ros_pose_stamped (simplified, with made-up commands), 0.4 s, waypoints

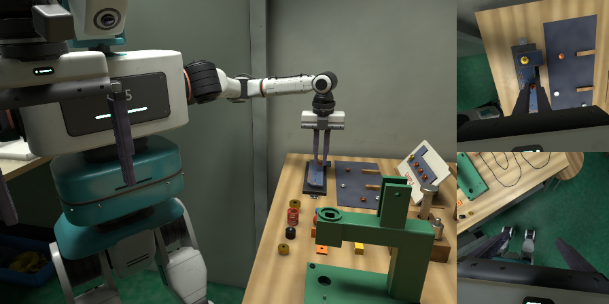R 349 -133 306, 0 0 -100, 0 -100 0, 128. L 151 611 66, 0 0 -100, 79 62 0, 16. Base. Camera 745 -165 485, -77 53 -37, 58 81 -5
right_pose: {position: {x: 0.3488, y: -0.1325, z: 0.3055}, orientation: {x: -1.000, y: 0.000, z: 0.000, w: 0.001}}
right_gripper: {position: 0.1280}
left_pose: {position: {x: 0.1514, y: 0.6113, z: 0.0658}, orientation: {x: -0.438, y: -0.899, z: -0.001, w: 0.000}}
left_gripper: {position: 0.0157}
base: {forward: 0.0000, left: 0.0000, turn_left: 0.000}

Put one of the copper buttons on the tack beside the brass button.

right_pose: {position: {x: 0.3489, y: -0.1326, z: 0.3058}, orientation: {x: -1.000, y: 0.000, z: 0.000, w: 0.001}}
left_pose: {position: {x: 0.1481, y: 0.6109, z: 0.0643}, orientation: {x: -0.438, y: -0.899, z: 0.000, w: 0.000}}
left_gripper: {position: 0.0108}
base: {forward: -0.0003, left: 0.0001, turn_left: 0.000}
